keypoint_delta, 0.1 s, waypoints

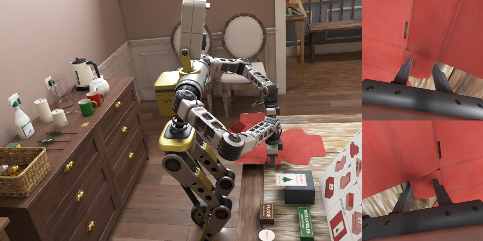R 281 977 1318, 3 99 12, 20 -12 97, 44. L 342 978 1618, -3 99 -12, 20 12 97, 44. Base. Camera 996, -7 47 88, 99 15 0

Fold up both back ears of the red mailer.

R501470503505500527502490517 L499470497495501473497491484 B500500500
